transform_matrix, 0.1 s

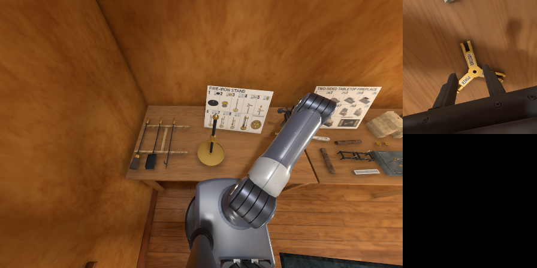R 537 -407 83, 0 0 -100, 99 -16 0, 44. Base. Head 0 57. Camera 11 152 835, 54 0 -84, 0 -100 0
matrix: 0.159 0.987 -0.003 0.537 0.987 -0.159 0.000 -0.407 -0.001 -0.003 -1.000 0.083; gripper: 0.044
base: 0.000 0.000 0.000
head: -0.002 1.000

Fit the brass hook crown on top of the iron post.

matrix: 0.160 0.987 -0.004 0.538 0.987 -0.160 0.000 -0.405 0.000 -0.004 -1.000 0.074
